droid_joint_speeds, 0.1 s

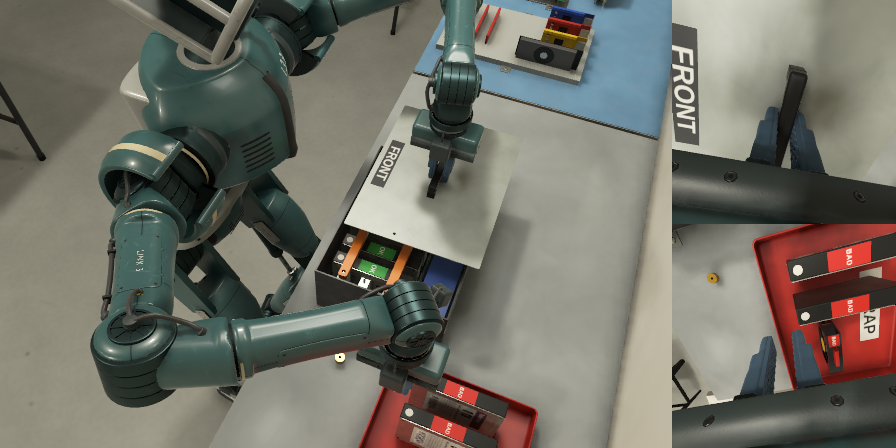R joints 123 55 -121 99 -72 85 129, 464 -303 189, -1 0 -100, 100 -1 -1, 18. L joints 107 33 -97 110 -76 88 -15, 403 99 186, 0 0 -100, 100 -1 0, 14. Torso joints 368. Base. Camera 514 -627 1017, -23 54 -81, 92 39 -1

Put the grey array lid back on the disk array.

[-0.02, 0.00, -0.01, 0.01, -0.02, -0.03, 0.01, 0.83, -0.09, -0.71, 0.05, -0.22, -0.03, -0.12, 0.48, 1.00, 0.012, 0.000, 0.000, 0.00]
